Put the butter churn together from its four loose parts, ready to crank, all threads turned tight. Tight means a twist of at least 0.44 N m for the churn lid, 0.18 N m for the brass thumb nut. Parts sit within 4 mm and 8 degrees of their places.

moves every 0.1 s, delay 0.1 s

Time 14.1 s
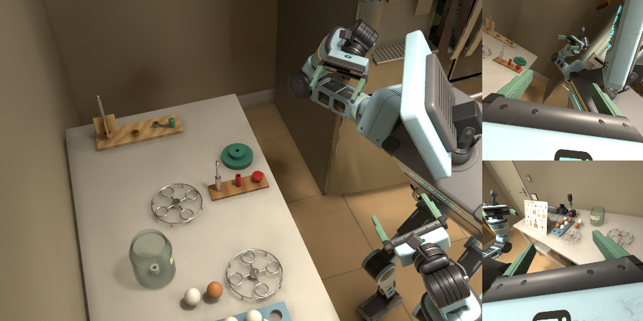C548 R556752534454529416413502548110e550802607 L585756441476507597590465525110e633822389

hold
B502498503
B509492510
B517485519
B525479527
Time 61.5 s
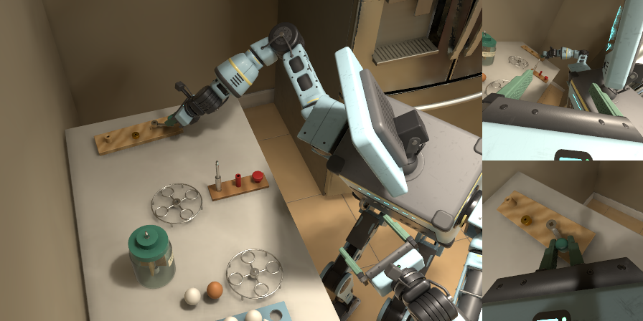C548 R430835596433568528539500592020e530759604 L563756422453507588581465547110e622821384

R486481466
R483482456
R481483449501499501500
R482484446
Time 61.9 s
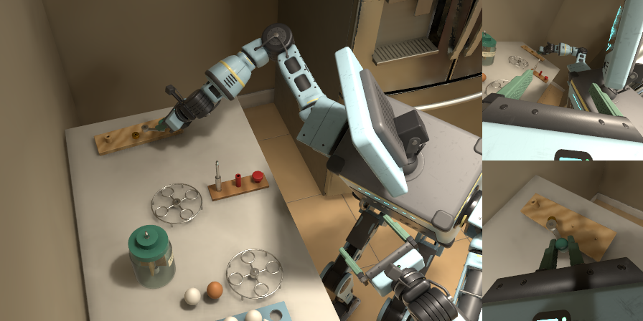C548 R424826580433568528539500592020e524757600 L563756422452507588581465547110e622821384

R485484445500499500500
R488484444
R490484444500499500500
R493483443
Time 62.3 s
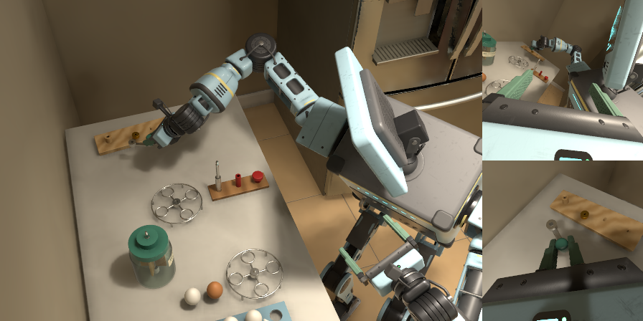C548 R418819555432568528538500593020e510762594 L563756422453507588581465547110e622821384

R497483443500499501500
R501483443500499501500
R504483444500499500500
R507483444500499500500
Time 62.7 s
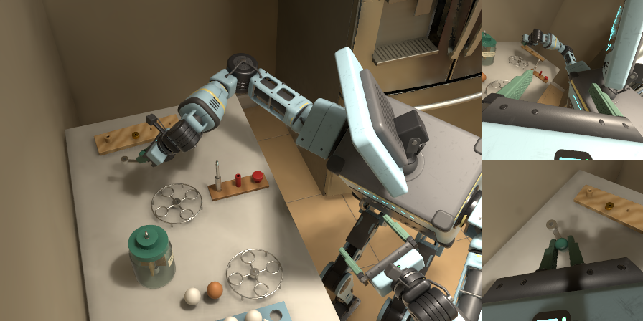C548 R418812530432568527537500593020e495774584 L563756422453507588581465547110e622821384

R510483447500499501500
R510486460e477536459
R508490473e487519472
R507492480e491512478
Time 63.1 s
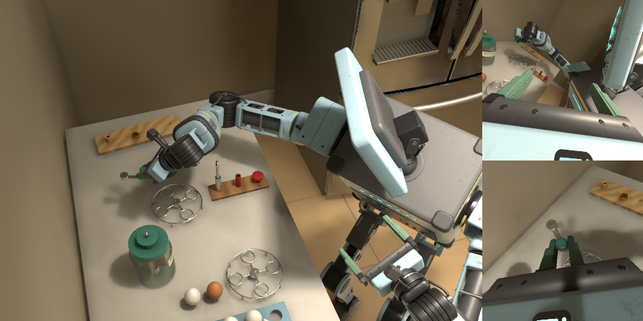C548 R422806510431568526536500593020e481795566 L563756422453507588581465547110e622822384

R507495480500499500500e492500481
R507495479e493486485
R508494480e494480488
R509494481e495478489
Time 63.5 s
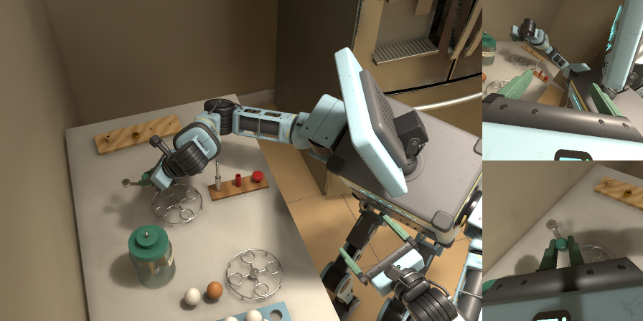C548 R426803501431568526535500594020e478795558 L563756422453507588581465547110e622822384

R510494481e496479490
R510493481e496479488
R510494480e497480486 Le501500500
R512493476500499499500e497477483 Le500501499
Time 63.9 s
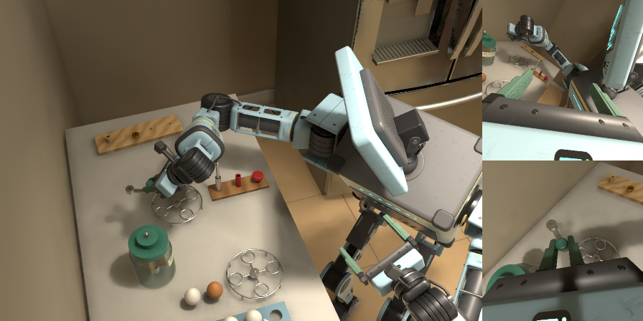C548 R430800492431568526535500594020e476786553 L563756422453507588581465547110e622821384

R518491470e498471477
R522488466e499467473
R527486461e501464466
R532485458e504463461
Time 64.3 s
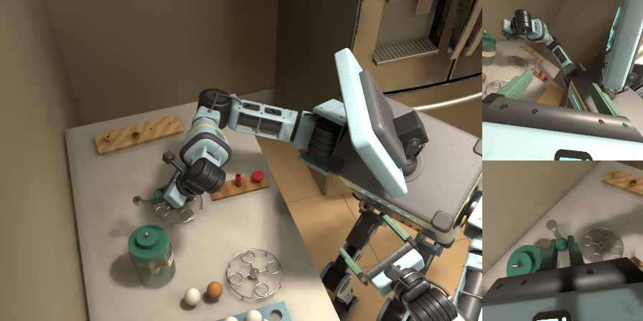C548 R438796479431568525534500594020e475774543 L563756422453507588581465547110e622822383

R532487461e507467462
R528488467500499500500e508474467
R520492476e507482476
R513495485e505489484
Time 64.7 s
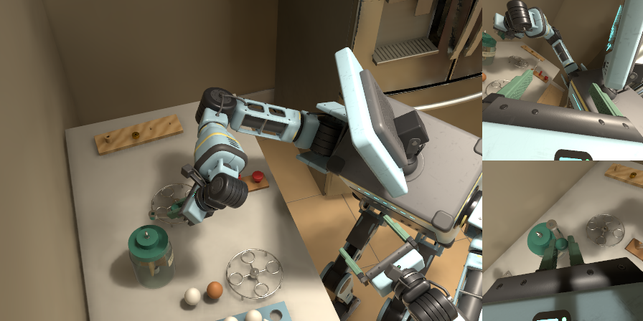C548 R451790463431568524533500594020e478760527 L563756422453507588581465547110e622821384

R507498493
hold
R500500500
hold
hold
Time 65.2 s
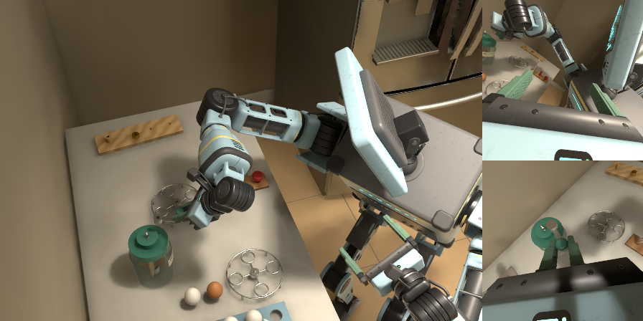C548 R454789460431568524533500594020e479757523 L563756422453507588581465547110e622821384

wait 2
R496500497
R493501494
R488503490
R485503487
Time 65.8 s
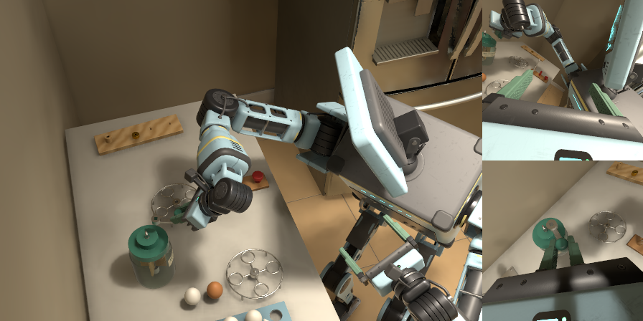C548 R453790459431568524533500594020e479757522 L563756422452507588581465547110e622821384

R486504488
R490505491499500500500
R495504495
R498502498
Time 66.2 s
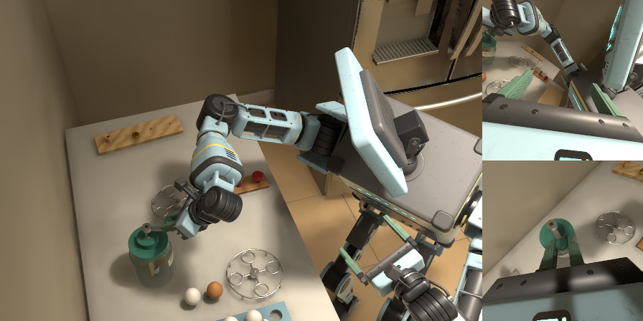C548 R447792454431568524534501594020e479758518 L563756422452507588581465547110e622821384

hold
hold
hold
R500501500
R501504500
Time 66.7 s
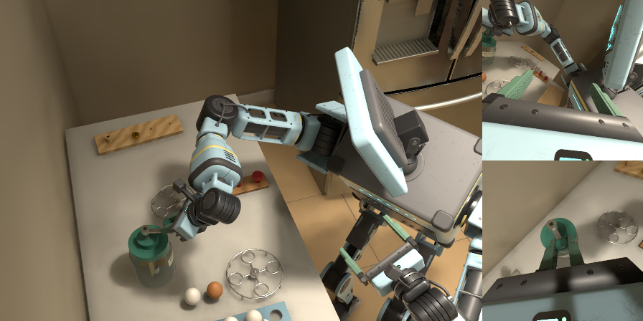C548 R446792454431568524533501594020e479759517 L563756422452507588581465547110e622821384

R501505500
R500505500
R500505500
R500505500
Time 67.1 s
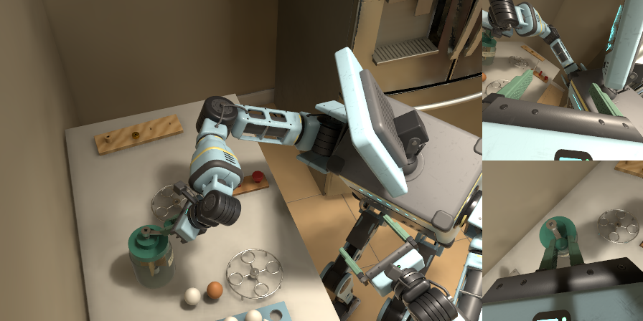C548 R446794454431568524533501594020e479759517 L563756422452507588581465547110e622821384

R500504500
R500504500
R500505500
R500506500
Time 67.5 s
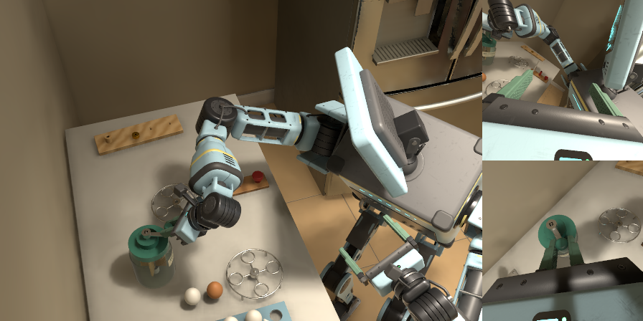C548 R446796454431568524534501594020e479760517 L563756422453507588581465547110e622821384

R500505500
R500505500
R500505500
R500505500
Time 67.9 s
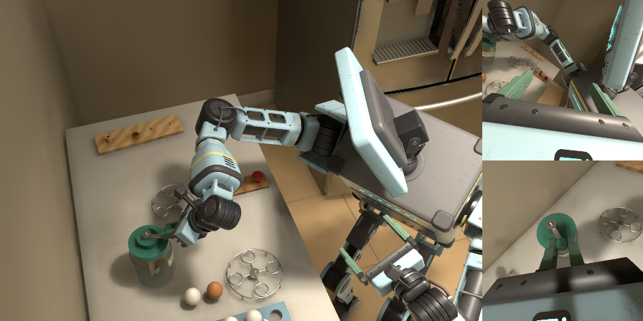C548 R446798454431568524533501594020e478761517 L563756422452507588581465547110e622821384

R500500500500500500500
R500500500500500499500
hold
R500500500
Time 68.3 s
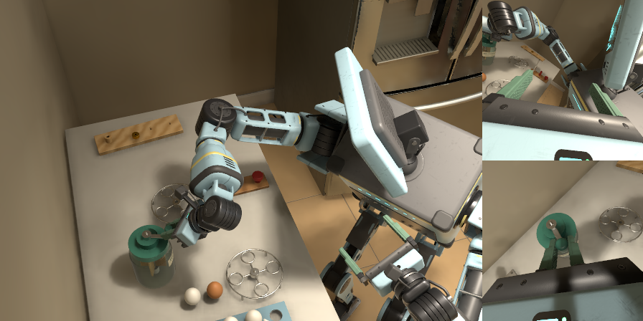C548 R446799454431568524534501594020e478761517 L563756422453507588581465547110e622821384

hold
hold
R500500500500500500521
hold
hold
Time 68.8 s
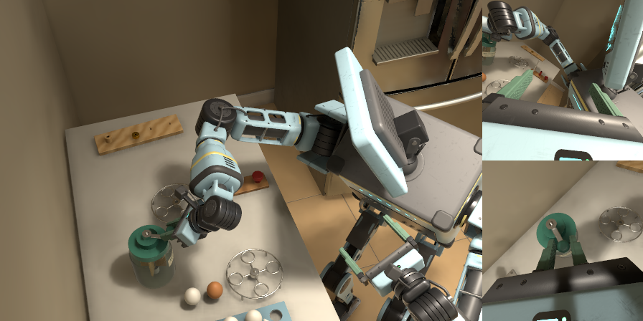C548 R446799454431568524533501594034e478762517 L563756422452507588581465547110e622821384

hold
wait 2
R501497500
R503492499
R506486498
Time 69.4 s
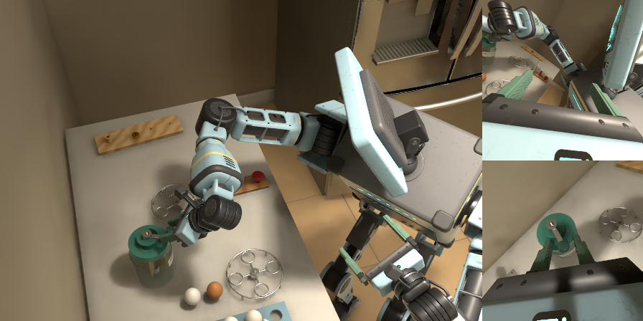C548 R447798454431568524534501594041e478761517 L563756422452507588581465547110e622821384

R508482497
R508479497
R508479497
R506485498
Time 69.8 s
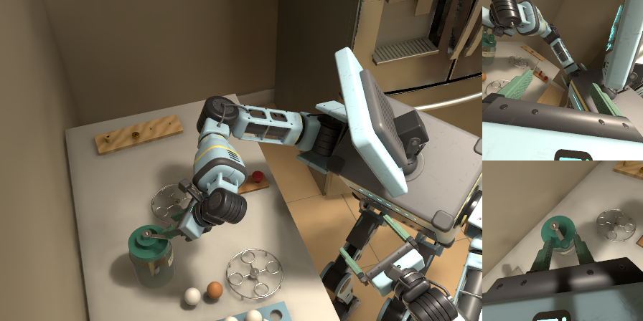C548 R450789452431568524533501594041e480757516 L563756422453507588581465547110e622821384

R504491499
R501496499
hold
R500500500
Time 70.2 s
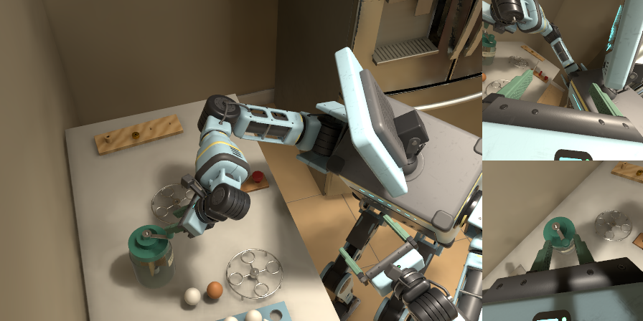C548 R452786452431568524534501594041e481756515 L563756422453507588581465547110e622821384

hold
B501500499
B506497489
B516491472
R497502500500500499500 B526486455
B531483445
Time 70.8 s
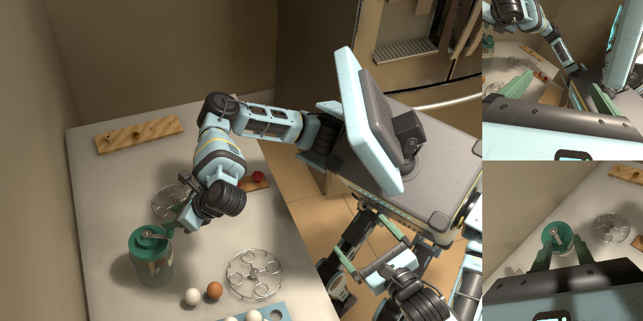C548 R448785457431568526537501593041e478756519 L558756423456507589583465544110e614821382

B531483445
B526486454
B516491471
hold
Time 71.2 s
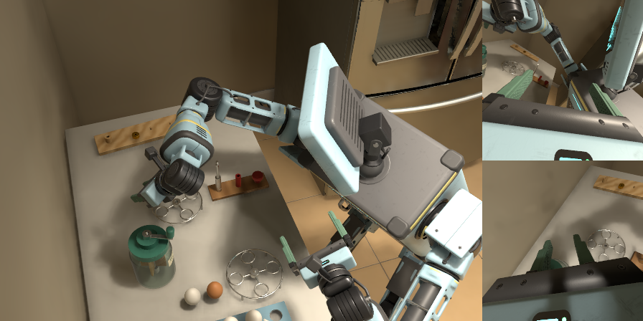C548 R426786479437569537551501586041e468756536 L530756428471507595589465530110e581821379

hold
hold
hold
hold
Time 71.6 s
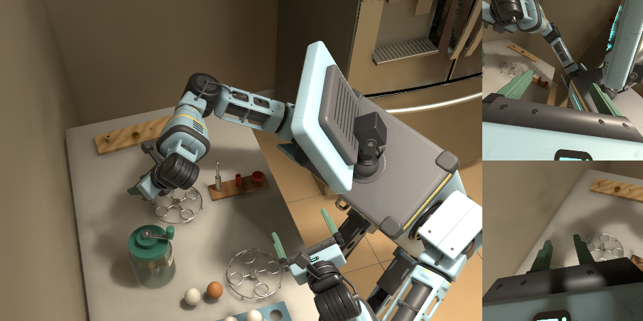C548 R426786482438568538553501585041e467756538 L528756429472507596589465529110e578821379

hold
hold
hold
hold
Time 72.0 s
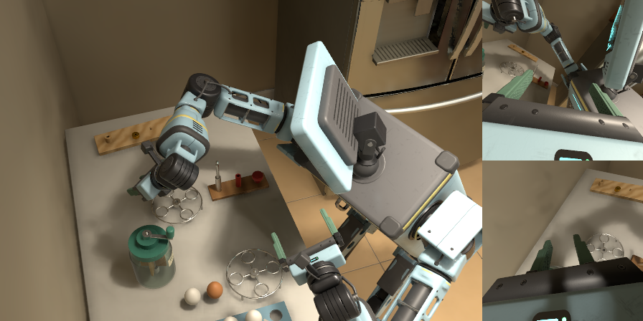C548 R425786482438568538553501585041e467756538 L528756430472507596589465529110e578821379

R498503505
R495506512500499500500
R491510522500498500500
R488514531500498501503
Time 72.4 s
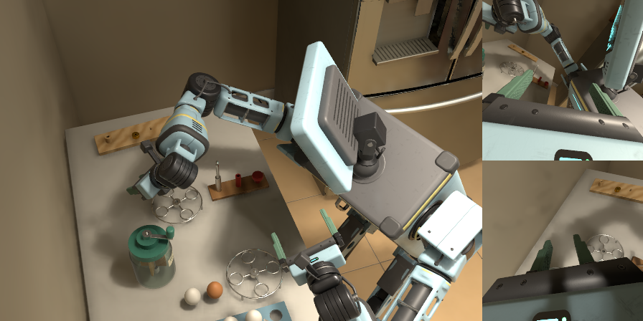C548 R424787484437568538552501585041e467757540 L528756429472507596589465529110e577821379

R485519541501497501500
R483523548501497501500
R484524551500497501500e509521550
R486524551500496501500e513521549
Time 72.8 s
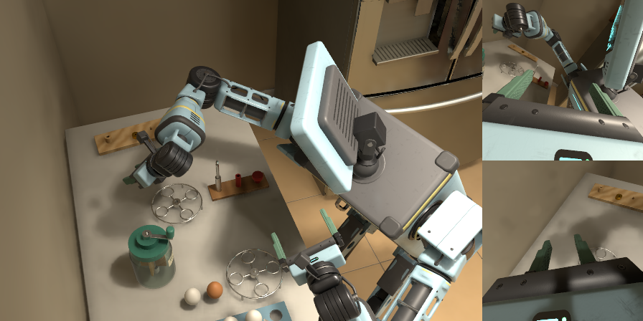C548 R417795501435567536549501587044e467765558 L527756429472507596589465529110e577821379

R488523551501496500500e515527547
R489524551501497500503e518533546
R491524552501497501500
R492524553500496502500
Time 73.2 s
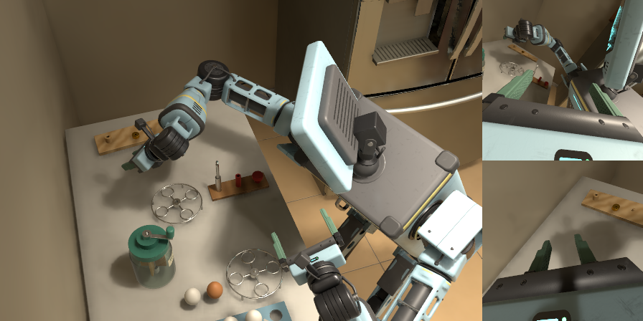C548 R411806524433567533544500590047e473776579 L528756429472507596589465529110e578821379

R494523553500496501500
R496524553501497501500
R498524552501497501500
R500524553500497501503
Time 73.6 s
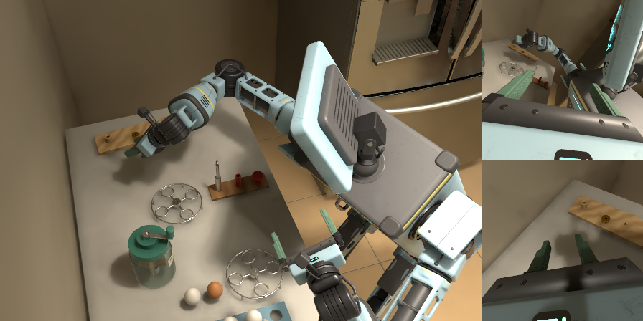C548 R408816547430565529539500592047e487789597 L528756430472507596589465529110e577821379

R502523553500496501500
R503522551501496501500
R504519545501497501500
R504516538500498501500
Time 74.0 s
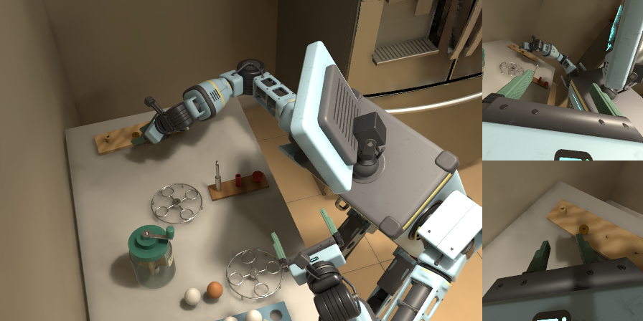C548 R409827571428564526534500594050e505798609 L528756430472507596589465529110e577821379

R503512526e520510507
R502508516500499501500
R500503507
R500501502
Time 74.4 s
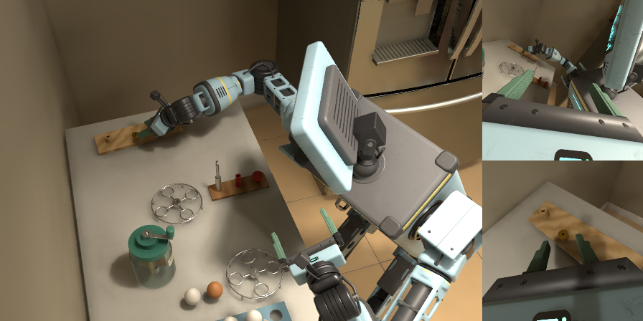C548 R410832583426563524531500595050e514802613 L527756430472507596589465529110e577822379

R500500500
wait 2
R497502500
R494506501
R489511502
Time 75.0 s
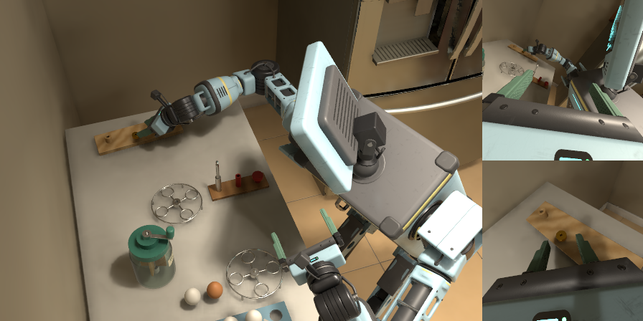C548 R409833584426563524531500595050e515802613 L528756430472507596589465529110e577821379

R485514502500500500495
R485514502
R487512503500500500496
R491508503
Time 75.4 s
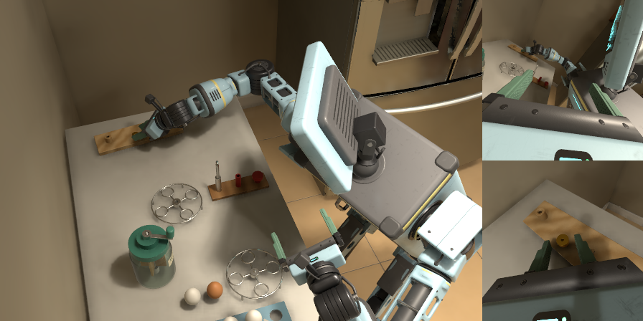C548 R404838585426563524531500595045e510800611 L527756430472507596589465529110e577821379

R495504501
hold
hold
R500500500500500500460
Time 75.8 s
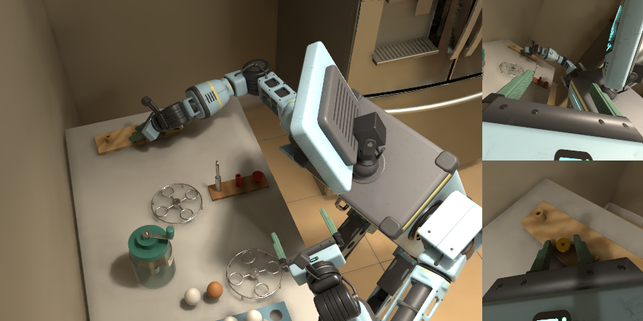C548 R401840585426563524531500595041e508799611 L527756430472507596589465529110e577821379

R500500500500500500460
R500500500500500500473
hold
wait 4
R500496499
